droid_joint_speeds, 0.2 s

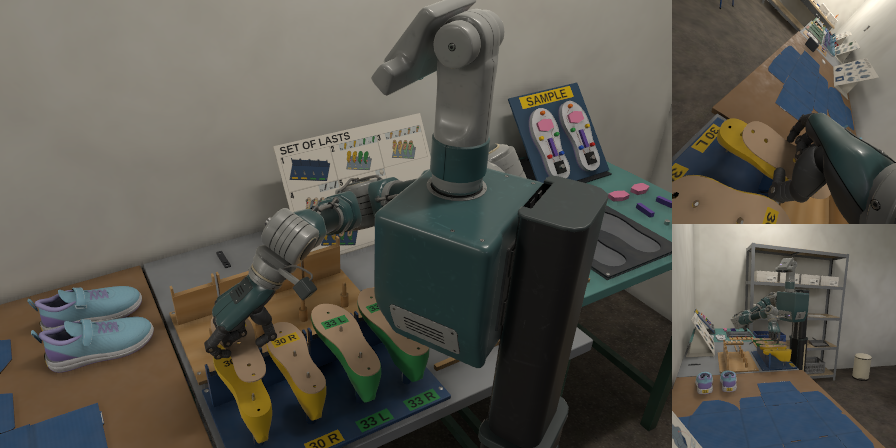R joints 60 13 -77 125 43 -84 40, 335 169 149, 1 -2 -100, 48 88 -1, 27, tips 16 19 107, 16 76 108, 6 45 63, -10 43 56, -22 42 51. Torso joints 714. Base. Camera -247 684 880, 50 -68 -53, -81 -58 -3

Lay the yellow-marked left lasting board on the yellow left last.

[-0.08, -0.24, -0.30, -0.05, -0.33, 0.03, 0.22, 0.88, 0.000, 0.000, 0.000, 0.000, 0.000, 0.000, 0.000, 0.000, 0.000, 0.000, 0.000, 0.000, 0.000, 0.000, 0.000, -0.002, 0.000, 0.000, 0.00]
